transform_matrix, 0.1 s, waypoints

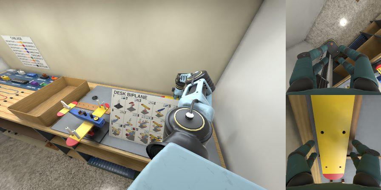R 160 -770 37, -1 0 -100, -26 97 0, 91, tips 19 -54 131, 19 54 131, -19 53 131, -19 -53 131. L 359 354 326, 0 0 -100, 80 -60 0, 26, tips 19 21 131, 19 -21 131, -19 -21 131, -19 21 131. Base. Head -60 40. Camera 94 -76 625, 38 -67 -64, -87 -49 0
right matrix: -0.967 -0.255 -0.007 0.160 -0.255 0.967 0.001 -0.770 0.006 0.003 -1.000 0.037; gripper: 0.091; thumb: 0.019 -0.054 0.131; index: 0.019 0.054 0.131; middle: -0.019 0.053 0.131; ring: -0.019 -0.053 0.131
left matrix: 0.603 0.798 -0.002 0.359 0.798 -0.603 0.001 0.354 -0.001 -0.002 -1.000 0.326; gripper: 0.026; thumb: 0.019 0.021 0.131; index: 0.019 -0.021 0.131; middle: -0.019 -0.021 0.131; ring: -0.019 0.021 0.131
base: 0.000 0.000 0.000
head: -1.054 0.692

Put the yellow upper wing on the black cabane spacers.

right matrix: -0.966 -0.257 0.007 0.159 -0.257 0.966 0.001 -0.770 -0.007 -0.001 -1.000 0.036; middle: -0.019 0.054 0.131; ring: -0.019 -0.054 0.131
left matrix: 0.603 0.798 -0.002 0.358 0.798 -0.603 -0.001 0.355 -0.002 -0.001 -1.000 0.326; thumb: 0.019 0.021 0.130; index: 0.019 -0.022 0.131; middle: -0.019 -0.020 0.131; ring: -0.019 0.020 0.130
head: -1.050 0.693
